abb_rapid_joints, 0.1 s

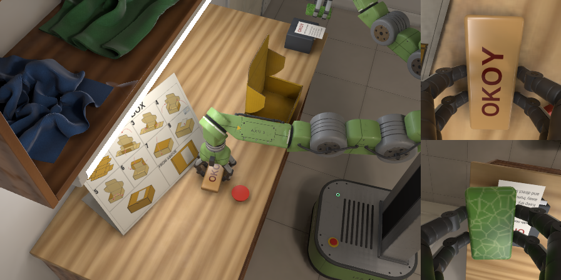R joints 38 -6 91 38 65 -156 -65, 441 -489 1009, 8 -11 -99, -4 99 -11, 49, tips 19 -32 146, 18 33 146, -18 33 146, -18 -33 146. L joints 8 43 30 23 40 -119 33, 671 278 875, 0 0 -100, -100 -1 0, 53, tips 18 35 146, 18 -34 146, -18 -34 146, -18 35 146. Torso joints 679. Base. Camera 505 954 1999, 15 -57 -81, -96 -27 0
T_ROB_R: MoveAbsJ [38.0,-5.7,91.2,38.2,64.9,-156.2,-64.5], vmax, fine, tool0;
T_ROB_R: g_MoveTo 49.2;
T_ROB_R: Set_thumb [18.6,-32.1,145.6];
T_ROB_R: Set_index [18.4,33.1,145.8];
T_ROB_R: Set_middle [-18.4,32.6,145.9];
T_ROB_R: Set_ring [-18.4,-32.7,145.8];
T_ROB_L: MoveAbsJ [7.8,43.1,30.3,23.1,40.1,-118.7,32.9], vmax, fine, tool0;
T_ROB_L: g_MoveTo 53.1;
T_ROB_L: Set_thumb [18.4,35.4,146.0];
T_ROB_L: Set_index [18.4,-33.7,146.1];
T_ROB_L: Set_middle [-18.4,-34.0,146.3];
T_ROB_L: Set_ring [-18.4,35.0,146.2];
Set_torso [679.1];
Set_base [0.0,0.0,0.0];

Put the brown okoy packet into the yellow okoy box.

T_ROB_R: MoveAbsJ [38.0,-5.8,91.3,38.2,64.9,-156.2,-64.5], vmax, fine, tool0;
T_ROB_R: g_MoveTo 34.0;
T_ROB_R: Set_thumb [18.6,-5.1,136.5];
T_ROB_R: Set_index [18.4,-6.0,130.8];
T_ROB_R: Set_middle [-18.4,-6.9,130.4];
T_ROB_R: Set_ring [-18.4,5.8,131.3];
T_ROB_L: MoveAbsJ [7.9,43.0,32.0,22.6,41.1,-120.3,33.8], vmax, fine, tool0;
T_ROB_L: g_MoveTo 38.2;
T_ROB_L: Set_thumb [18.4,25.5,144.2];
T_ROB_L: Set_index [18.4,-19.3,143.0];
T_ROB_L: Set_middle [-18.4,-19.1,143.1];
T_ROB_L: Set_ring [-18.4,19.2,143.3];
Set_base [0.1,0.1,0.0];
